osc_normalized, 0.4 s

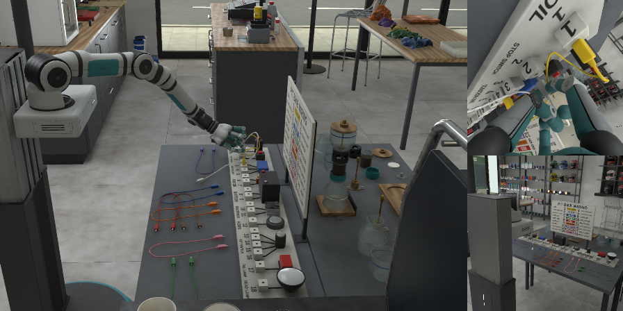R 743 391 70, 82 -18 -55, 53 -13 84, 38, tips 0 28 100, 12 -2 143, 16 21 108, -16 21 108, -12 -2 142. Base. Camera 561 -1636 1022, 6 90 -44, 100 -6 2

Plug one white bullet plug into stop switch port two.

[-0.023, 0.095, 0.000, 0.000, 0.000, 0.000, 0.51, 0.000, 0.000, 0.000, 0.000, 0.000, 0.000, 0.000, 0.000, 0.000, 0.000, 0.000, 0.000, 0.000, 0.000, 0.000, 0.000, 0.000, 0.000]
